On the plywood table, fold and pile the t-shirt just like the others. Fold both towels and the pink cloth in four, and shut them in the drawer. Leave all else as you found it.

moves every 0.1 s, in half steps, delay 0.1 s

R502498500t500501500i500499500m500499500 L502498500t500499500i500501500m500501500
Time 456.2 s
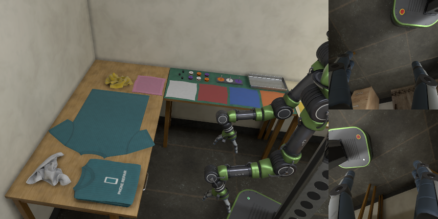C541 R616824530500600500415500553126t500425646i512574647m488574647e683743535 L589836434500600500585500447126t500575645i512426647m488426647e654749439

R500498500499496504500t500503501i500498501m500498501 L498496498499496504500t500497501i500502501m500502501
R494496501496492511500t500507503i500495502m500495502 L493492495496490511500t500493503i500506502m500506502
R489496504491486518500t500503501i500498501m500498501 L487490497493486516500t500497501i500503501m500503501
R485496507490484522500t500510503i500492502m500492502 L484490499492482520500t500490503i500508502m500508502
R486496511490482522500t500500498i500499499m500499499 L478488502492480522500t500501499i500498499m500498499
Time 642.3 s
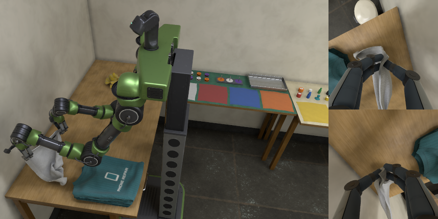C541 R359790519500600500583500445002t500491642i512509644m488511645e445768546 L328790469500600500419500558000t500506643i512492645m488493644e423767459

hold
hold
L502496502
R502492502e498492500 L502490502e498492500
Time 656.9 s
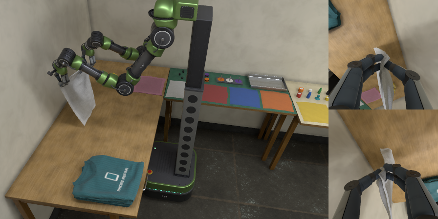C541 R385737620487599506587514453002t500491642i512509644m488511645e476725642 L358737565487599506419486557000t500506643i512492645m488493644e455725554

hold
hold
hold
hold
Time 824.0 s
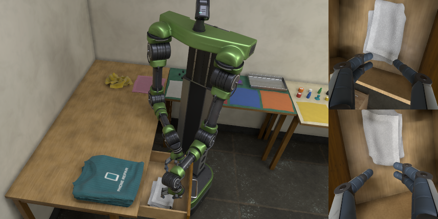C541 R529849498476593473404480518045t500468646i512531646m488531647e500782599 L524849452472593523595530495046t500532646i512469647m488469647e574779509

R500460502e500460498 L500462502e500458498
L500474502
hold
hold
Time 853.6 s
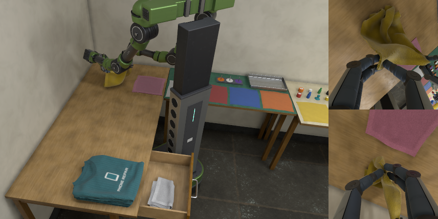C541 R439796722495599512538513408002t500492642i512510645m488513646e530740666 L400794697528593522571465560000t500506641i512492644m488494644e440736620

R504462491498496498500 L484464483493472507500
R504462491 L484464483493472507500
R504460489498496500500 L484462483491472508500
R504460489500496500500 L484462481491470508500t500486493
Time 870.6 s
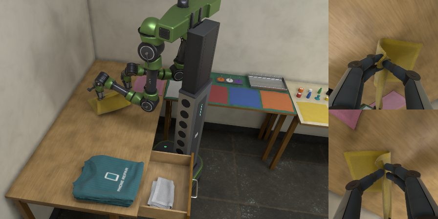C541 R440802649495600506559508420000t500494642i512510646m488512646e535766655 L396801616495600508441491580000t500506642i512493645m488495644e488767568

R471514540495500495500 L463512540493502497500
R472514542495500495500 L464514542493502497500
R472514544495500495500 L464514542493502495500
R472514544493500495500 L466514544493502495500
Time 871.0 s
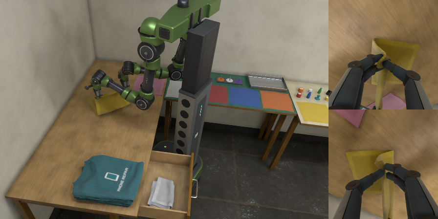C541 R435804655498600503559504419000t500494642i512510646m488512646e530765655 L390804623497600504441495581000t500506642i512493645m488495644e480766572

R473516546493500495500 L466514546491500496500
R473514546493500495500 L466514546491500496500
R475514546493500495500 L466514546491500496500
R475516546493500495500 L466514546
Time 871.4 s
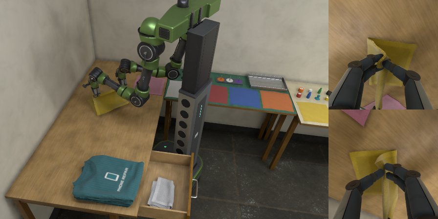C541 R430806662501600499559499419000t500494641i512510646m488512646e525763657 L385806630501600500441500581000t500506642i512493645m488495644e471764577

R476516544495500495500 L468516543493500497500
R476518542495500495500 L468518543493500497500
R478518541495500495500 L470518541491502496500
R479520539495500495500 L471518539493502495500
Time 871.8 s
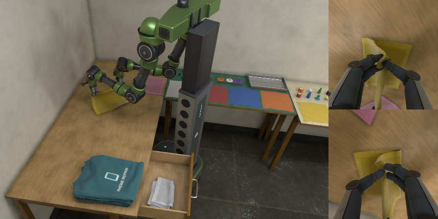C541 R426809668504600495559494419000t500494641i512510646m488512646e520762659 L380809637503600496441505581000t500506642i512493645m488495644e464762582

R479522537495500497500 L473520536493500497500
R480522535495500497500 L474522534495500497500
R482524534 L474524534496500499500
R482524532498500498500 L476524531496500499500
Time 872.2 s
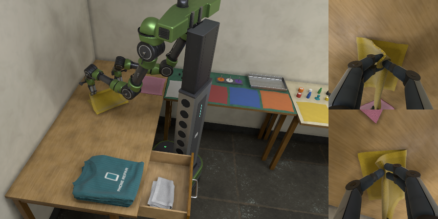C541 R422813674505600493559491419000t500494641i512510646m488512646e515760661 L376813643506600494441509581000t500506642i512493645m488495644e457758587

R484526532498500498500 L477526529496500499500
R485526527497500496500 L479526527496500499500
R487526527 L478524525496502499500
R489526525498500498500 L482524522496502499500
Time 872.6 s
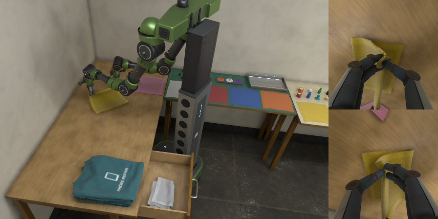C541 R418817678507599491558489420000t500494641i512510646m488512646e511758662 L373817648507599491441511580000t500506642i512493645m488495644e452755592

R489524525498500498500 L482524520
R490524522496500499500 L484524520496500499500
R492522520 L487522517
R495520517498500498500 L489518515
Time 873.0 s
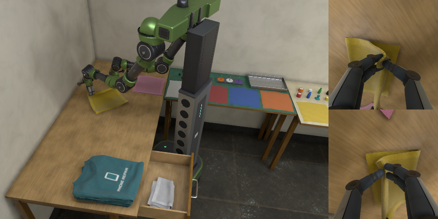C541 R416821682508599489558487420000t500494641i512510646m488512646e508757664 L370821651508599490442513580000t500505642i512493645m488495644e448751595

R498514511 L491512508
hold
hold
R505500503
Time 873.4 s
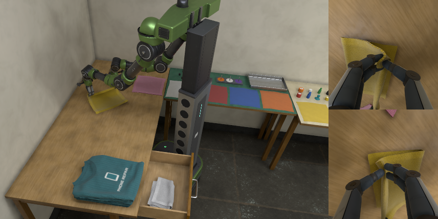C541 R415823683508599489558486420000t500494641i512510646m488512646e507756665 L369823653508599489442513580000t500505641i512493645m488495644e446750597

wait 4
R504506501 L500504498
R506520501e498516502 L502518498e493512506
R506538501e498534502 L502538498e493528506
R507554503e498548502 L500554498e493544506
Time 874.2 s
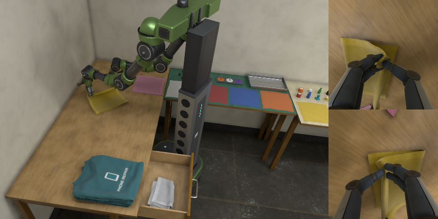C541 R415824683508599489558486420000t500494641i512510646m488512646e507758665 L369824653508599489442513580000t500505641i512493645m488495644e446752597

R505562503e496552503 L500560498e493548506
R505558503e496552503 L498554498e493548504
R504542501e498552502 L500540498e496550503
R504522501e500536502 Le496534503
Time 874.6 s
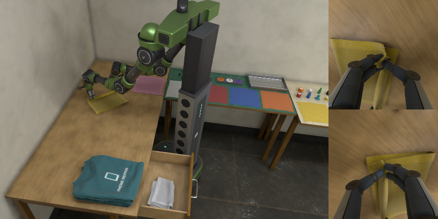C541 R415834683508599489558486420000t500494641i512510646m488512646e507766665 L369834653508599489442513580000t500505641i512493645m488496644e446760597

hold
hold
hold
hold
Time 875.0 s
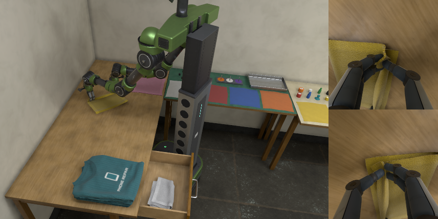C541 R415835683508599489558486420000t500494641i512510646m488512646e507769665 L369835653508599489442513580000t500505641i512493645m488496644e446763597

R503502505497500496500 L498502500495500497500
R502502510493500495500 L495502503491500496500m500512494
R499502515490500492500 L491502508486502493500
R497502517488500490500 L491502508484502491500
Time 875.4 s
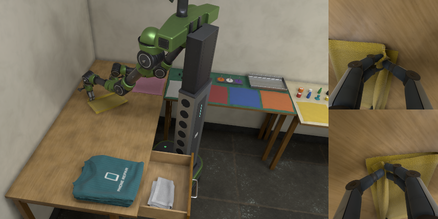C541 R415835684510599486558483420000t500494641i512511646m488512646e505768666 L368836653510599486442517580000t500505641i512493646m488496644e443760599

R497502517487500488500 L491502508486502491500
R499500515488500490500 L493500506486500493500
L495498503
Lt500485492
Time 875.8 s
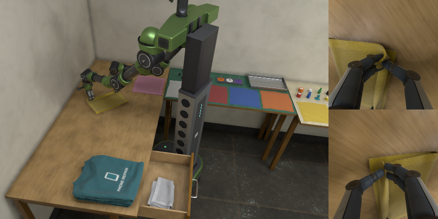C541 R413836685514597480557475422000t500494641i512511646m488512646e501765668 L367836655515597480443525578000t500505641i512493646m488495644e438755603

hold
R507500503 L499498496
hold
hold
R510492498 L503488493500502502500
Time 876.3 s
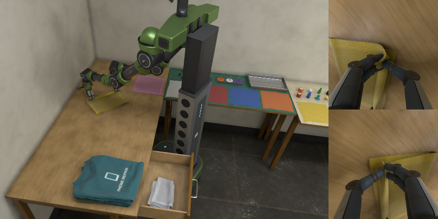C541 R414835686515597479557474422000t500494641i512511646m488512646e500764668 L367836655515597479443526578000t500505641i512493646m488495644e437752605

R513480493502500502500 L506476489503502504500
R520466488505500503500 L513464481505500503500
R525456483507500505500 L516454476505500505500
R528450476509500504500 L521446471507500507500
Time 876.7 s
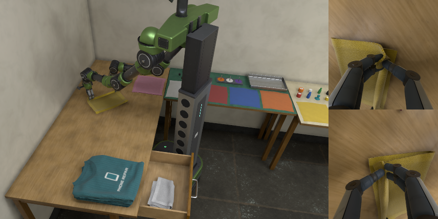C541 R415832684514597480557476421000t500494641i512511646m488512646e503767667 L368833654514597481443524579000t500505641i512493646m488495644e441758601

R531446473509500504500 L522442469507500507500
R534444469509500506500 L525442464507500507500
R538444464509500506500 L527442462508500509500
R539444461511500506500 L530442457510502508500
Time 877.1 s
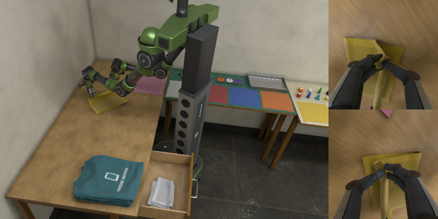C541 R418823680510598485558482420000t500494641i512511646m488512646e510771664 L372824650511598485442518580000t500505641i512493646m488495644e449766594

R540444457512500508500 L534444454510502510500
R542448455512500508500 L535446450512500510500
R543452452514500507500 L536450448510500510500
R543456452514500507500 L536452446510500508500
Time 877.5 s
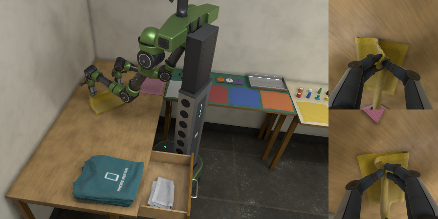C541 R423816674506599491558489419000t500494641i512511646m488512646e516773661 L377816644506599491442511581000t500505641i512493645m488495644e456770589

R541458453512500508500 L534458448510500508500
R540464455512500508500 L532464449510500508500
R538468458509500506500 L531468453510500508500
R535476462509500504500 L526474458507502507500
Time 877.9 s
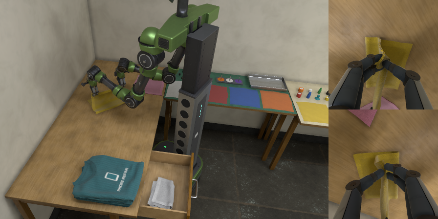C541 R429808665500600499559499419000t500494641i512511646m488511646e523776657 L383808635501600499441502581000t500505641i512493645m488495644e467776580

R529482470507500503500 L521480465505502505500
R517494484 L510492480
R504504501500500500500 L497502496498500500500
R495512515497500496500 L488512511496500499500
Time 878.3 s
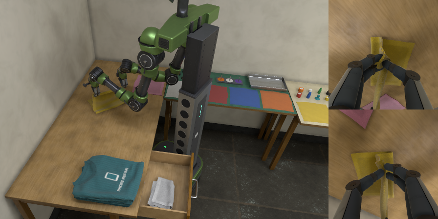C541 R433806661498600502559503419000t500494641i512511646m488511646e526776656 L386806631499600502442497581000t500505641i512493645m488495644e470777577

R489518525495500495500 L482518520493500497500
R486524529493500495500 L478524525491500496500
R484526532493500495500 L477526527491500496500
R484530534493500493500 L475530529491500496500
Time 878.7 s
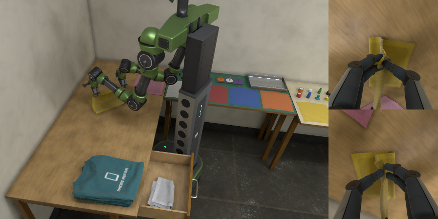C541 R430809664501600499559499419000t500494641i512511646m488511646e523776657 L384809634501600499442501581000t500505641i512493645m488495644e466775581

R482532534493500493500 L475532529491500496500
R481536537491500494500 L473536530491500496500
R481540537491500494500 L474538532489500494500
R479542539491500494500 L474540532489500494500
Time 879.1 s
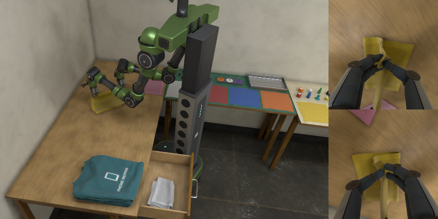C541 R427814669504600494558493419000t500494641i512511646m488511646e519774659 L380814639504600494442507581000t500505641i512493645m488495644e460773585

R481544537490500492500 L474540532489500494500
R481544537490500492500 L474542532489500494500
R481544537490500492500 L474544532489502494500
R482546534490500492500 L475544529489502494500
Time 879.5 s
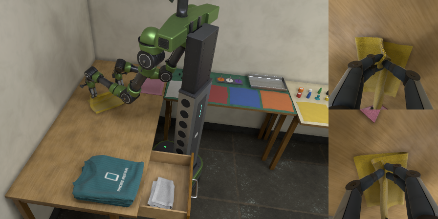C541 R423821674508599489558486420000t500494641i512511646m488511646e514772662 L376821644509599488442515580000t500505641i512493645m488495644e454769591

R484546532490500492500 L477544527489500494500
R489544527491500494500 L480542522489500494500
R491542524491500494500 L483540518491500496500
R494540520491500494500 L486538513491500496500
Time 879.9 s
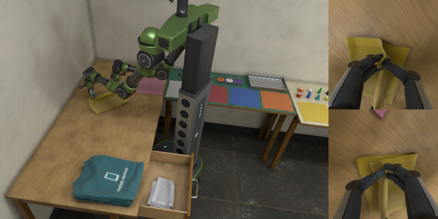C541 R419828679513598483557479421000t500494641i512511646m488511646e508770664 L373828649513598482443522579000t500505641i512493645m488495644e447763597

R497538517493500493500 L490536510491500496500
R500534512493500495500 L491532508
R500530510495500497500 L493528504493502497500
L494518501
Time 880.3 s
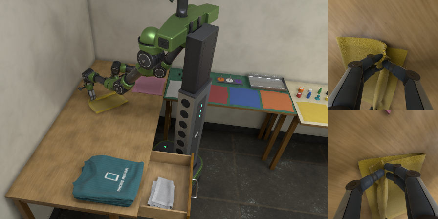C541 R418833681515597479557474422000t500494641i512511646m488512646e505768666 L372834651516596479443526578000t500505641i512493645m488495644e443760600

R505512505498500498500
R507504503
hold
hold
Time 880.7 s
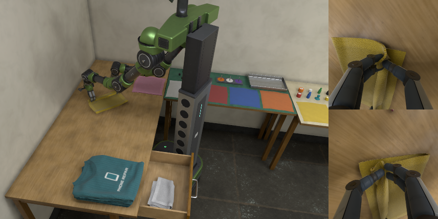C541 R418836681516596477557472422000t500494641i512511646m488512646e504767667 L371836652516596477444528578000t500505641i512493645m488495644e441758602

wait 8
R507490503502500500500 L499488494500500502500
R506476501504500501500 L501476494503500504500
R508462498507500503500 L502462491505500505500
R509454496509500504500 L504452489506500507500
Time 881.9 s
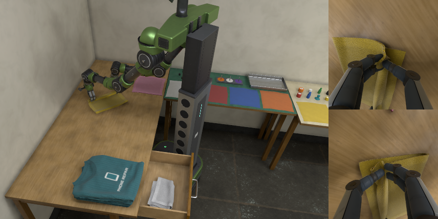C541 R418834681515596478557473422000t500494641i512511646m488512646e505768666 L371834651516596479444527578000t500505641i512493645m488495644e443760600

R513448493509500506500 L506444489507500507500
R514444491509500506500 L507440486507500507500
R516438489509500506500 L509436484510500508500
R518436486511500506500 L510434480510502508500
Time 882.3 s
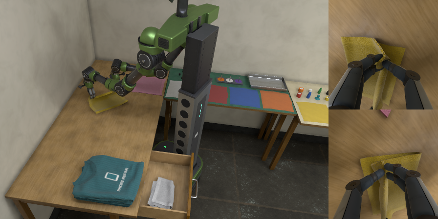C541 R419825680512598483557479421000t500494641i512511646m488511646e509770664 L372825650512598483442521579000t500505641i512493645m488495644e448764596

R523432481512500508500 L515430474510502508500
R527428472512500508500 L520426467510502508500
R534426465512500508500 L527424460510500508500
R538426458512500508500 L531424453510500510500
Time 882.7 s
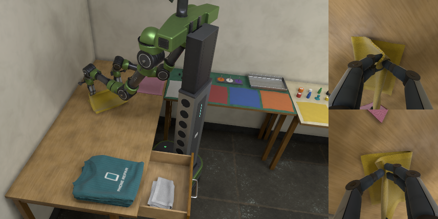C541 R421814677507599489558487420000t500494641i512511646m488511646e513772662 L375814647508599489442513581000t500505641i512493645m488495644e454769591

R543432450512500508500 L536430446510500510500
R544438446512500508500 L538438443510500510500
R546452446512500508500 L539450441510500508500
R546462444512500508500 L541462439510500508500
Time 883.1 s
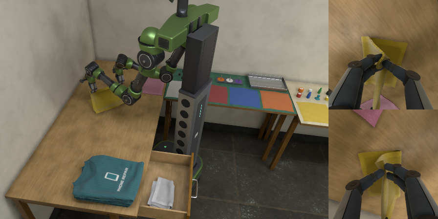C541 R427803669502600496559495419000t500494641i512511646m488511646e519774658 L380804639502600496441505581000t500505641i512493645m488495644e461773584

R548476443511500506500 L541474439510500508500
R548482443511500506500 L543482438510500508500
R550488443511500506500 L543486438510502508500
R550490443509500506500 L543488438507502507500
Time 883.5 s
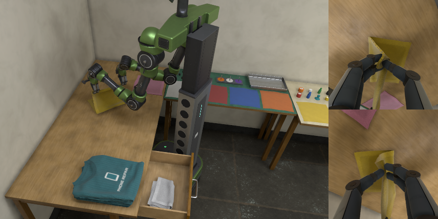C541 R433799660498600502559503419000t500494641i512511646m488511646e525776655 L387799630498600503441497581000t500505641i512493645m488495644e471777577

R550492443509500506500 L541492439507500507500
R546494446509500504500 L539494441506500507500
R545496448507500505500 L536496446506500507500
R541496453507500503500 L534496448505500505500
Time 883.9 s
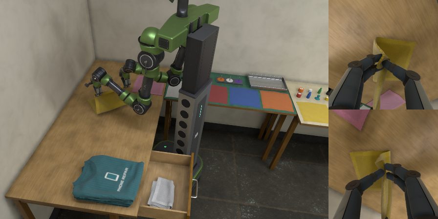C541 R440798651494600508558509419000t500494642i512511646m488511646e531778653 L394798621495600507442491581000t500505642i512493645m488495644e481779571

R536498458505500503500 L529496453505500505500
R532500467505500503500 L525500462
R519508482502500502500 L512506479
R508516498500500498500 L501514496498500500500
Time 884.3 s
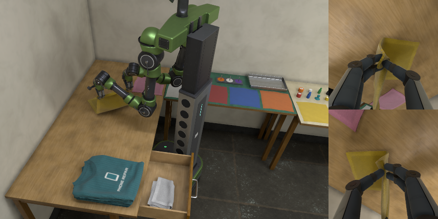C541 R445798644492599510558513420000t500494642i512510646m488511646e534778653 L398798614492599510442487580000t500505642i512493645m488495644e488780568

R498522513497500496500 L489522508496500499500
R492526522495500495500 L485526515493500497500
R489528527495500495500 L482528520493502497500
R488530529495500495500 L480528524493502497500
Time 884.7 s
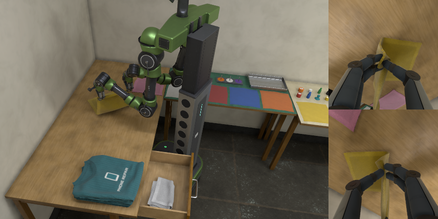C541 R444801645494599509558511419000t500494642i512510646m488511646e534778653 L397801615494599509442489580000t500505642i512493645m488495644e486780569

R484528532493500495500 L477526527493500497500
R482526534493500495500 L476524531491500496500
R479522537493500495500 L472522534491500496500
R478522541493500495500 L469520539491500496500
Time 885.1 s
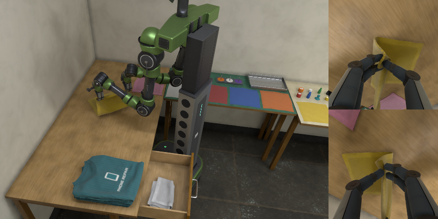C541 R441805650496600505558506419000t500494642i512511646m488511646e532778654 L394805620497600505442494581000t500505642i512493645m488495644e481779571

R474520544493500493500 L466518542491500496500
R473518548493500493500 L464518544491500496500m500513494
R471516551493500493500 L462516546491500496500
R470516553493500493500 L463516548491500496500
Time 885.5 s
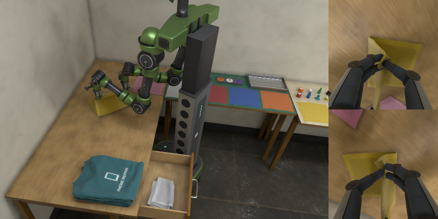C541 R437808655499600501559501419000t500494641i512511646m488511646e529777655 L390808625500600501441499581000t500505642i512493645m488495644e475778574

R470518553493500493500 L463516548491500496500
R470520551491500494500 L462518546491500496500
R470524551491500494500 L464522544491500496500
R471526549493500493500 L464526544491500496500
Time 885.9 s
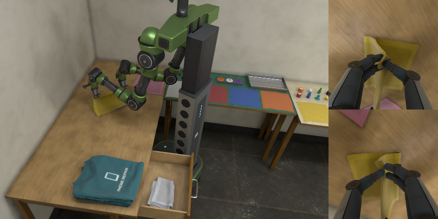C541 R430811664503600496558495419000t500494641i512511646m488511646e522775658 L384812634503600496441505581000t500505642i512493645m488495644e464775582

R473530548493500495500 L466528544491502496500
R473532548493500495500 L466530544491502496500
R475536546493500495500 L468534541491500496500
R476538544493500493500 L467536539491500496500
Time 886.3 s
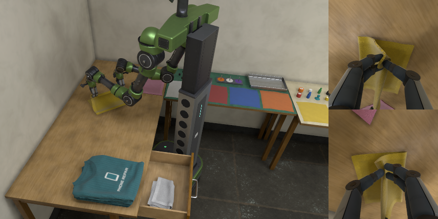C541 R425816671506599491558489419000t500494641i512511646m488511646e516773660 L378816641507599491442511581000t500505642i512493645m488495644e457771588

R477538539493500495500 L470538535491500496500
R480540535493500495500 L473538530491500498500
R486540531493500495500 L478538525491500498500
R491542524493500493500 L484538520491500496500
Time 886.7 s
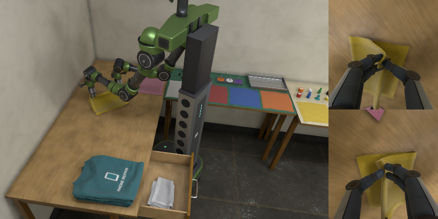C541 R421822677509599487558484420000t500494641i512511646m488511646e511771663 L374823647510599486442517580000t500505642i512493645m488495644e451767593

R494540522491500494500 L487538515491502496500
R495542517491500494500 L488540513491502494500
R497540515491500494500 L489540508491502496500
R498540513493500493500 L489538508491500496500
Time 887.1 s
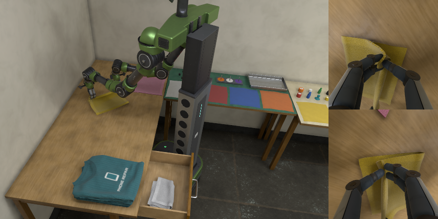C541 R419829680513598482557478421000t500494641i512511646m488511646e507769665 L372829650513597482443522579000t500505642i512493645m488495644e446762598

R500538510493500493500 L493536506491500496500
R502532508495500495500 L495530503
R505524505 L496520499496500499500
R505512503498500498500
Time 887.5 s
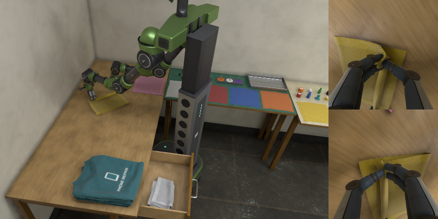C541 R418835681516596478556473422000t500494641i512511646m488512646e504767667 L371835651516596478444527578000t500505642i512493645m488495644e442758601

hold
hold
L499500496
hold
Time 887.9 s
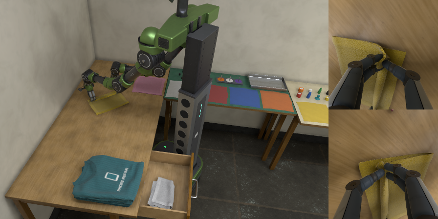C541 R418835681516596477556472422000t500494641i512511646m488512646e504767667 L371836651516596478443528578000t500505642i512493645m488495644e441758602

hold
hold
hold
Li500515492
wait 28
R505500505504500501500t500512494i500486493m500485493 L498500498502502502500t500487494i500512494m500510496
R504500507507500505500t500502499i500495497m500494497 L496498501505502505500t500497499i500504497m500502499
R502500508509500506500t500490503i500505500m500504500 L494498501508500509500t500510503i500492500m500490502
R500500510512500508500t500488504i500506500m500506500 L495498503510500508500t500511504i500493501
R498498509512500508500t500483504i500510501m500512501 L495498505510500508500t500518503i500486501m500484502
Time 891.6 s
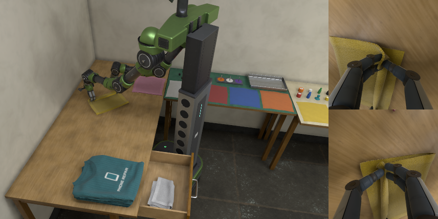C541 R418836682514597481557476421006t500490643i512512645m488512646e505768666 L370836652514597481443524579003t500510643i512489645m488490645e443759600

R495498507512500510500t500487503i500506501m500507501 L497498507510500508500t500509502i500493501m500493501
R495498507512500508500t500491501i500507501m500507501 L497498507510500508500t500509500i500491500m500491500
R497498507512500508500t500497500m500504500 L497496507512500508500t500503500i500496500m500496500
R495496507510500508500t500497499i500507500m500506500 L497496507512500508500t500506500i500493500m500494500
